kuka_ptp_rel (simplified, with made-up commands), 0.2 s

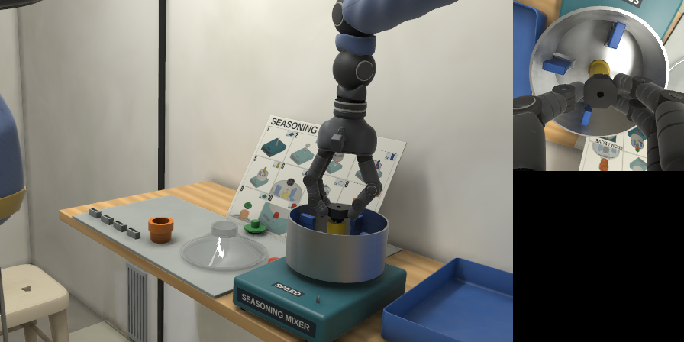R joints 104 61 -115 111 -75 2 48, 677 -429 192, 1 2 -100, -2 100 2, 33, tips 0 -28 176, 15 28 178, -15 29 178. Torso joints 844. Base. Camera -327 -744 523, 87 43 -25, 46 -89 5

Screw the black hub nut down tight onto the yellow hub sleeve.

PTP_REL {A1 -0.18, A2 0.07, A3 0.48, A4 0.43, A5 -0.44, A6 -0.50, A7 20.71}
GRIP(18.3)
SET_torso({t1 -1.9})
